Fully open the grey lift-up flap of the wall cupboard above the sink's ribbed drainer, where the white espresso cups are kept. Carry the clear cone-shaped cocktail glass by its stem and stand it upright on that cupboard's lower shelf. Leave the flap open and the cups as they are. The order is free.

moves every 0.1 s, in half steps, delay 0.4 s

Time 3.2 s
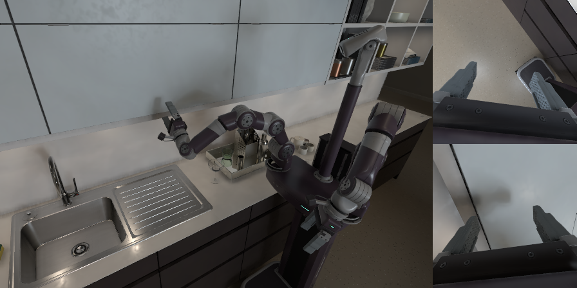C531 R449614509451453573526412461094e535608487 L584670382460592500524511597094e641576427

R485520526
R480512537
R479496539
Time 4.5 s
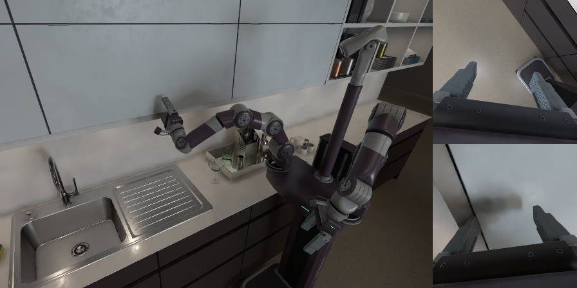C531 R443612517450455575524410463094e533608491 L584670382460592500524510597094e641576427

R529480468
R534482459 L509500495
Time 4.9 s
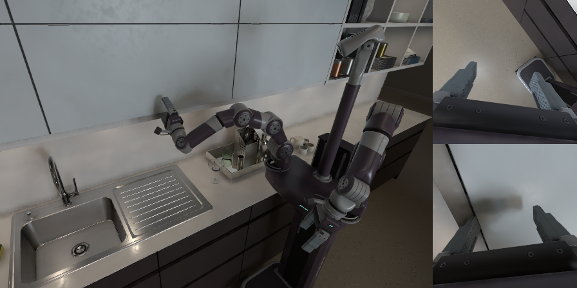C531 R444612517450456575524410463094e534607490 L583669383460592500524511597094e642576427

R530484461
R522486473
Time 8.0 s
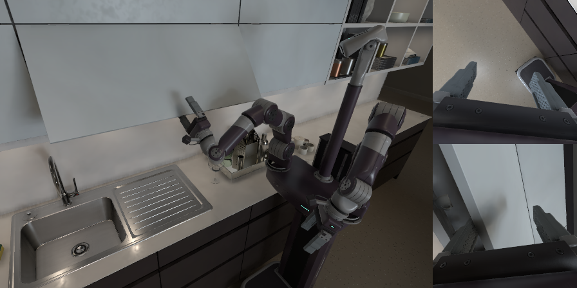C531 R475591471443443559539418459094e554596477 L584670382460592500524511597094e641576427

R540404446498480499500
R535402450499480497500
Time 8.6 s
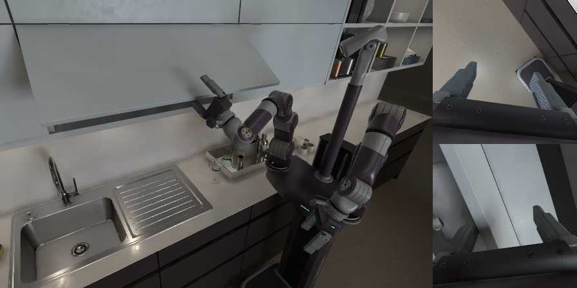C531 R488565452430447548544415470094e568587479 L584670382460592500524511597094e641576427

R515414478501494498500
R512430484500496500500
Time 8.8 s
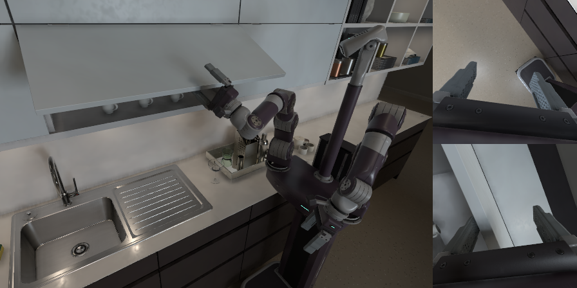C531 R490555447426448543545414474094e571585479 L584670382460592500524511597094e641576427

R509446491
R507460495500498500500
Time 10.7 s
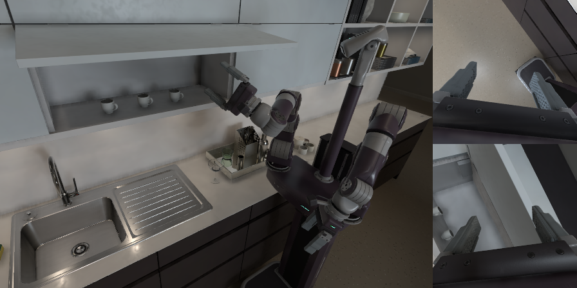C531 R500557438421456541544411489091e576585477 L584670382460592500524510597094e641576427

R464624556466508497500
R467624559466510497497
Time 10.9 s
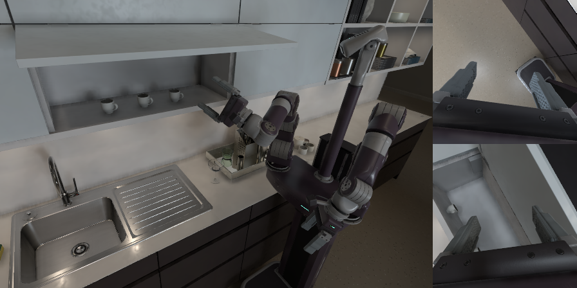C531 R495569442420462545543410499091e574586477 L584670382460592500524510597094e641576427

R470622561465512499500
R474622563466512501500
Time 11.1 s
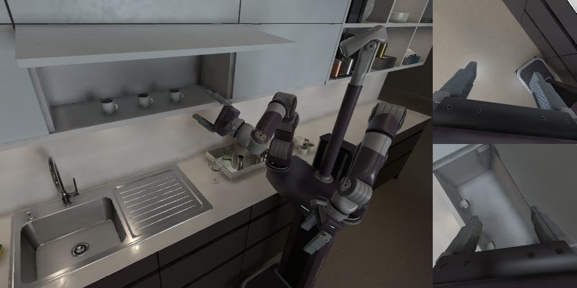C531 R490582447419468550542409509087e572588476 L584670382460592500524510597094e641576427

R477622565468514502500
R480620568468516502497
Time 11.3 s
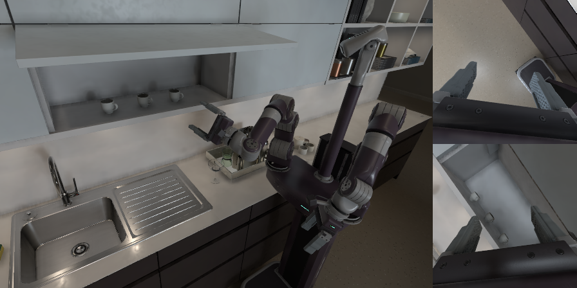C531 R486595452420474555541411518087e569590475 L584670382460592500524510597094e641576427

R485618571467520504500
R490618571468520507500e460532491
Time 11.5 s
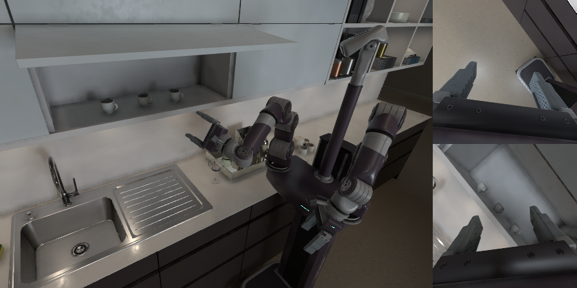C531 R483607458422481560542413527084e566593475 L584670382460592500524510597094e641576427

R494618571470522507500e459536493
R498616572470524507497e457538497
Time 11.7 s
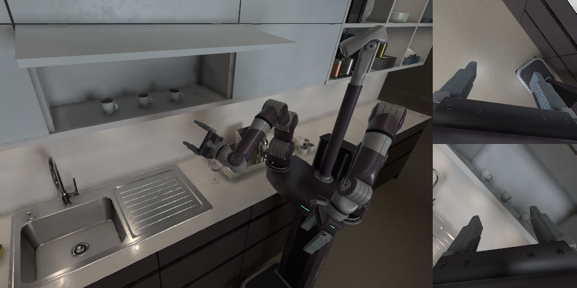C531 R480620464425487565544417535084e563596474 L584670382460592500524510597094e641576427

R502616574471526510500
R505614576472526511500
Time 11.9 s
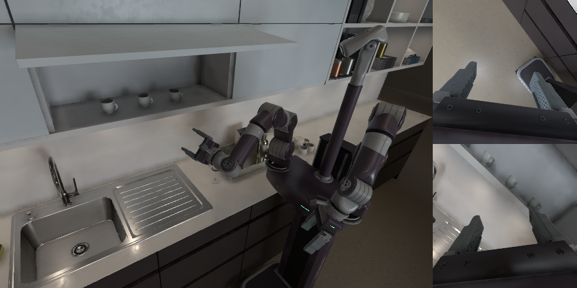C531 R478632471430494571548423541081e559599473 L584670382460592500524511597094e641576427

R510614576474528512500
R515612574473528514496
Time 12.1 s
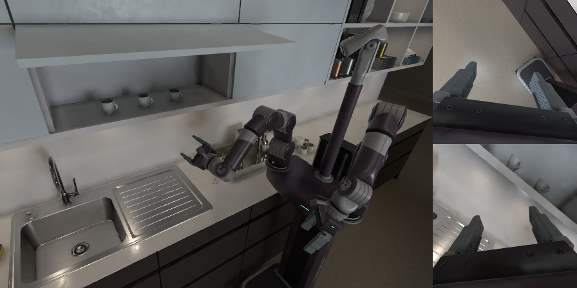C531 R477644478435499576554429545081e555603473 L584670382460592500523511597094e641575427

R519610574474530516500
R523610576477532515500
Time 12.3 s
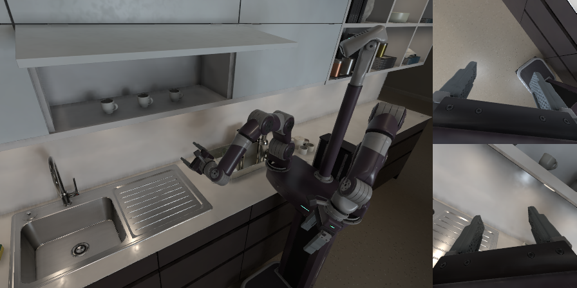C531 R477656486442505581561436547078e550608472 L584670382460592500524511597094e641576427

R528610576479534516500
R531608573480536519497
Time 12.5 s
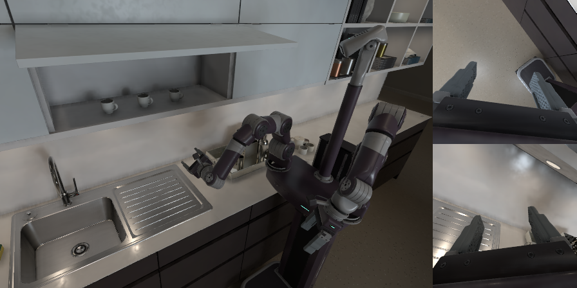C531 R477668494450510586568443546078e545613473 L584670382460592500524511597094e641576427

R534608572483538521500
R538608572485538522500
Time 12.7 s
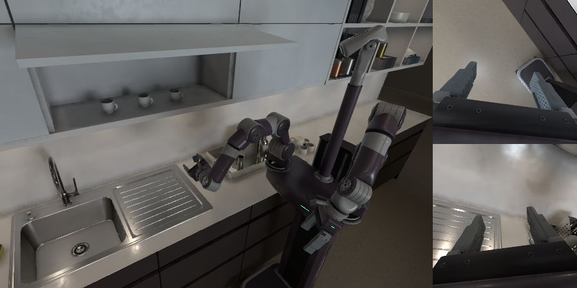C531 R479680502459516590576452544074e541619474 L584670382460592500524511597094e641576427

R544606570487538522500
R549604568489540523497
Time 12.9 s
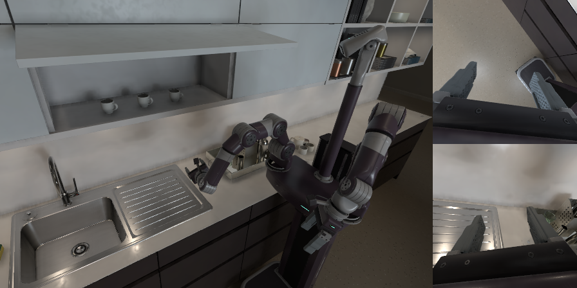C531 R481692510469520593584459537074e536625476 L584670382460592500524511597094e641576427

R552604566491544522500
R554600562493544523500
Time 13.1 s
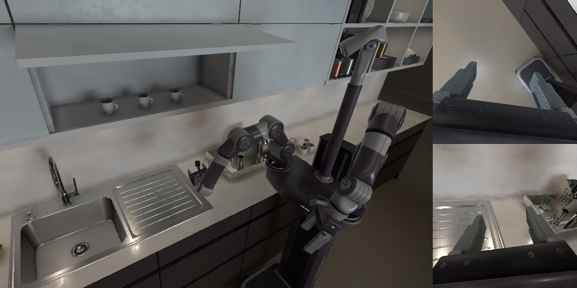C531 R484700515477523595589466530071e532633479 L584670382460592500524511597094e641576427

R551590556497540521500
R544576546497534519500
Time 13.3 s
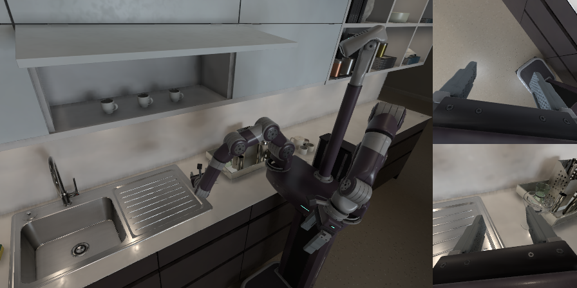C531 R489715524491527596596477515071e528640482 L584670382460592500524511597094e641576427

R535556533497524514500
R525536521497516510497
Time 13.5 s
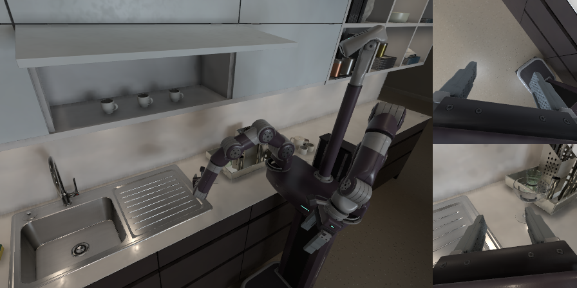C531 R494725531504530595599485500068e525649487 L584669382460592500524511597094e641576427

R513516509
R505504503499502502500
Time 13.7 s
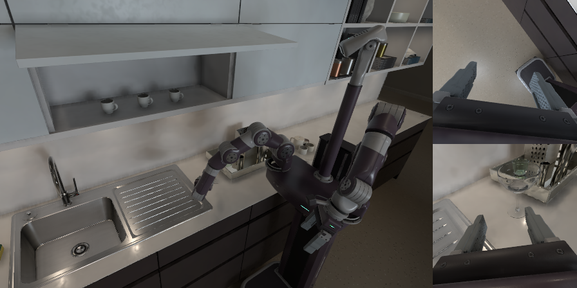C531 R499735538517532593599493485068e523657491 L584669382460592500524511597094e641576427

hold
hold
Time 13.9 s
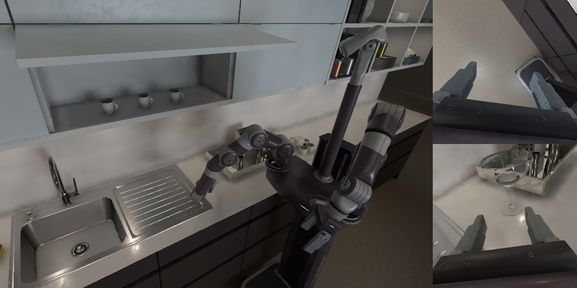C531 R503742541524533591597498475068e523663494 L584669382460592500524511597094e641576427

hold
hold
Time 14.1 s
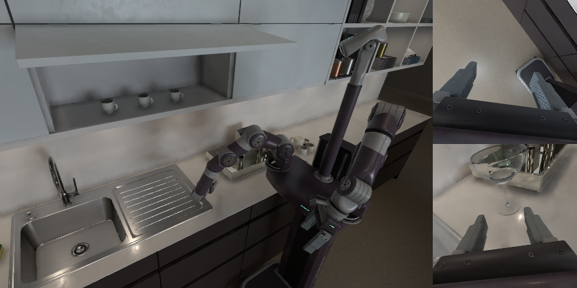C531 R504744543527534590596500472065e523664496 L584669382460592500524511597094e641576427

hold
hold
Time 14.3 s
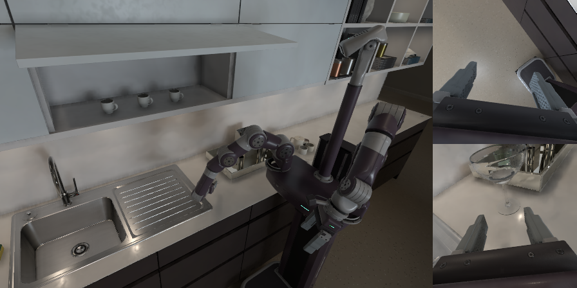C531 R504744543526534590596500472065e523665496 L584670382460592500524511597094e641576427

R504496500
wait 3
R507502517500500500496
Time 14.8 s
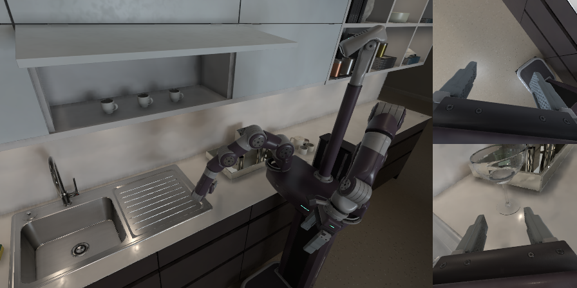C531 R504744543526534590596500472065e523664496 L584670382460592500524511597094e641576427

R514506536500500500487
R520510554
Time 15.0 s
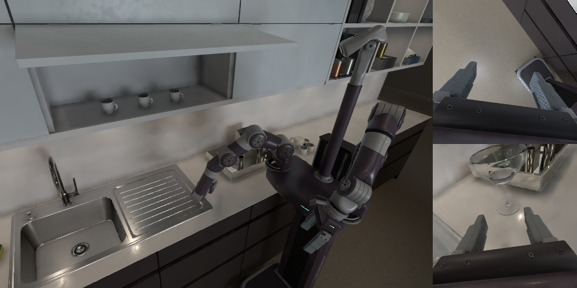C531 R504744543526534590596500472065e523664496 L584670382460592500524511597094e641576427

R522512564500500500491
R524514570
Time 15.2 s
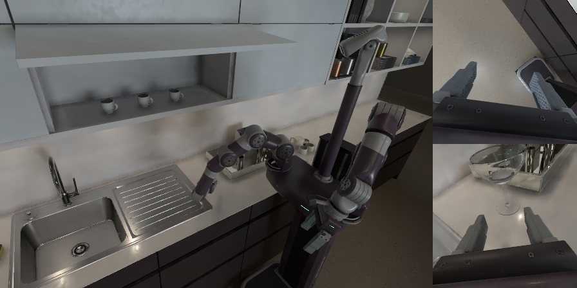C531 R504744543526534590596500472065e523664496 L584670382460592500524511597094e641576427

R524514570500500500493
R523512567
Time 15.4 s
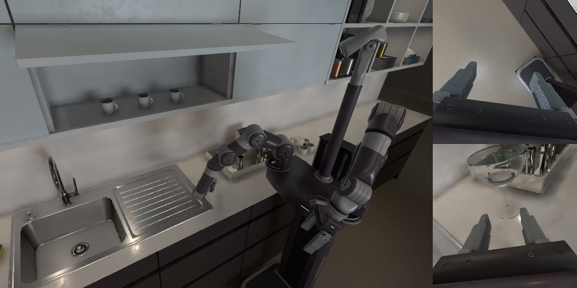C531 R506745547526534590596500472052e523664498 L584670382460592500524511597094e641576427

R519512561500500500497
R516508545
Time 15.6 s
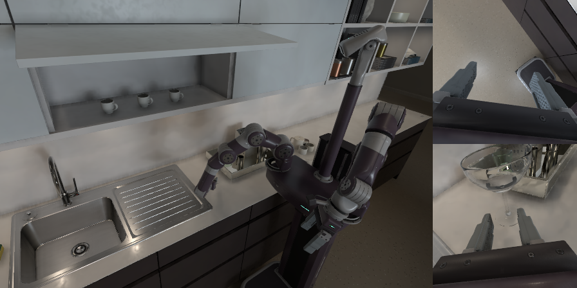C531 R508747555527534590596500472043e523665502 L584670382460592500524511597094e641576427

R513506529
R506500514
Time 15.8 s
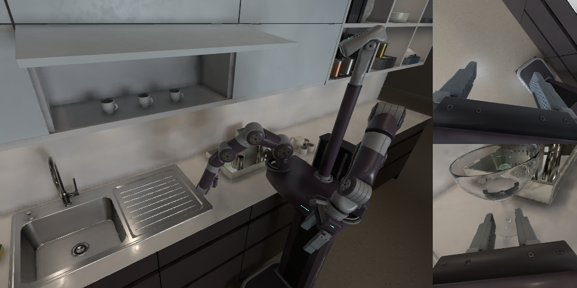C531 R510748560527534590596500471036e523665507 L584669382460592500524511597094e641576427

hold
hold
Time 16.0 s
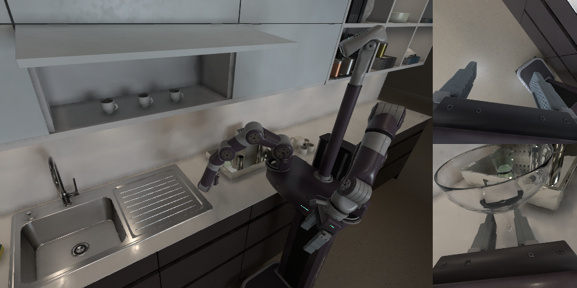C531 R512750568528534590596499471033e524666512 L584670382460592500524511597094e641576427

R503498499499500502467
hold
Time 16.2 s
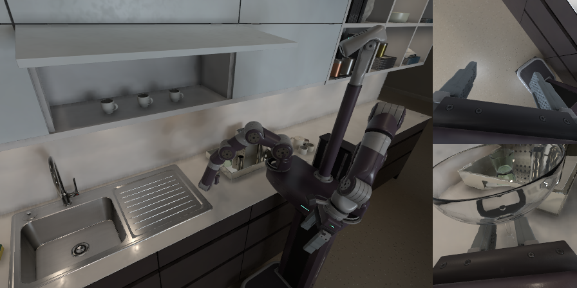C531 R513750570527534590596499471033e524667514 L584669382460592500524511597094e641576427

hold
hold
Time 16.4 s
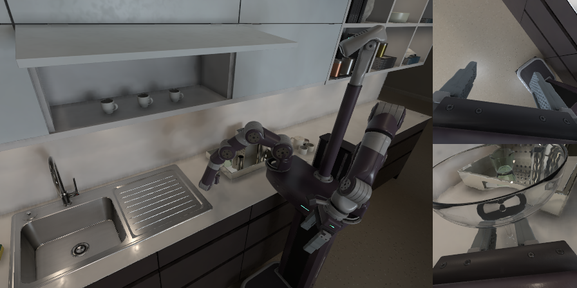C531 R513750571527534590596499471033e524667515 L584669382460592500524511597094e641576427

hold
hold
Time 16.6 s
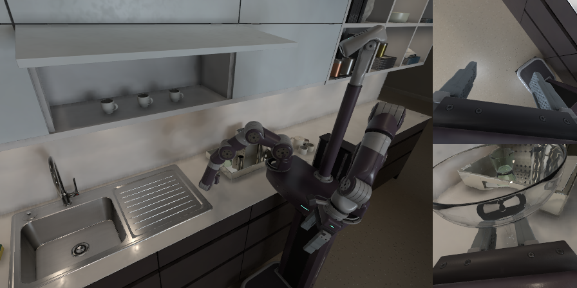C531 R513750571527535590596500471019e524667515 L584670382460592500524511597094e641576427

R503478499
R501458498
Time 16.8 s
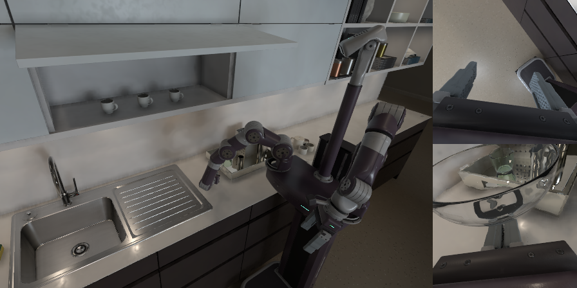C531 R513750571527535590596500471007e525667515 L584670382460592500524511597094e641576427

R500440496502500501500
R503434490503500499500
R496426476501498498500
R492420458500498500500
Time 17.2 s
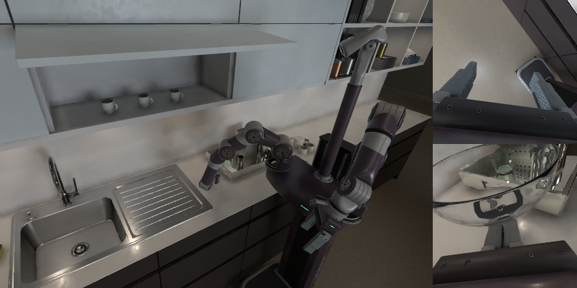C531 R513749571527535590596500471007e525665515 L584670382460592500524511597094e641576427

R487410440502496501500
R484400428503494499500
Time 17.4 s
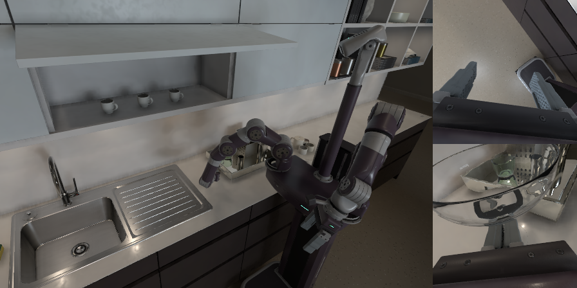C531 R513744570526535590596500472007e525660515 L584670382460592500524511597094e641576427

R483392425501492498500
R484388428501492498500
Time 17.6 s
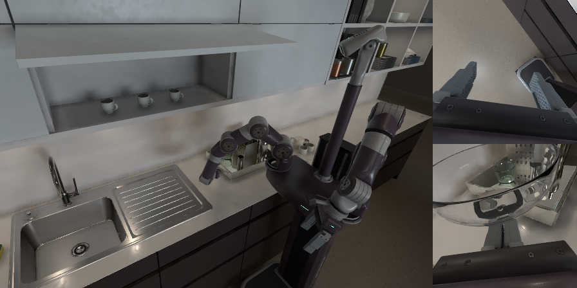C531 R512736568525535590596500473007e525653513 L584670382460592500524511597094e641576427

R484386432501490498500
R483382438501488498500
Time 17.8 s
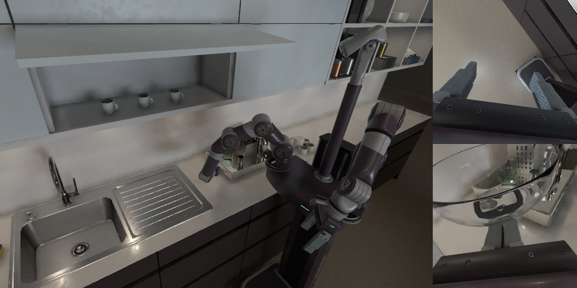C531 R511728563524535591597501475007e526645509 L584670382460592500524511597094e641576427

R484380446500484500500
R483376452502482501500
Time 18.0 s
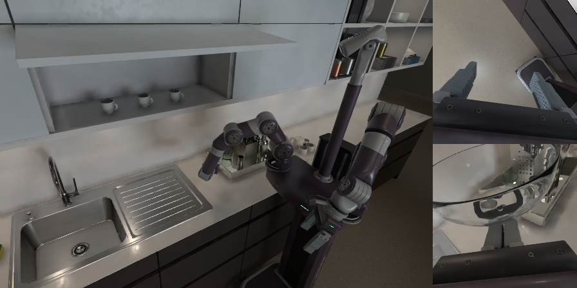C531 R508717555521535592598500478007e529636503 L584670382460592500524511597094e641576427

R485372457502480501500
R486370464502478501500
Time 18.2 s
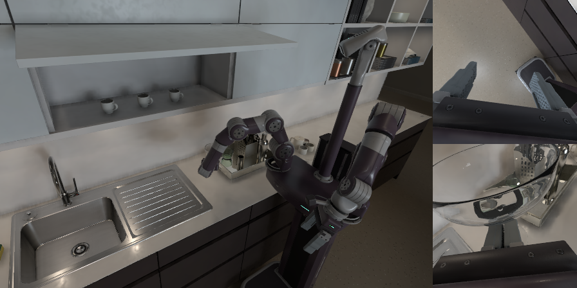C531 R507706547517535592598500482007e533626499 L584670382460592500524511597094e641576427

R487368476503476499500
R489366486503474499500
